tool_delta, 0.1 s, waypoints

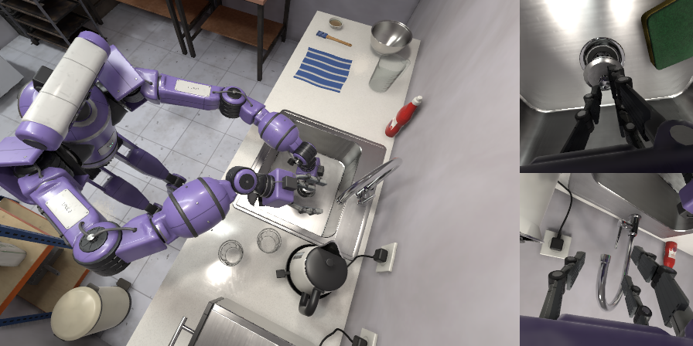R 176 698 235, 88 48 -3, 3 0 100, 70. L 249 1021 412, 29 95 -10, 32 0 95, 18. Camera 1844, 1 91 41, 100 -1 0

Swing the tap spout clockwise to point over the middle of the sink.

R488503521500499500500 L500500499500500501494
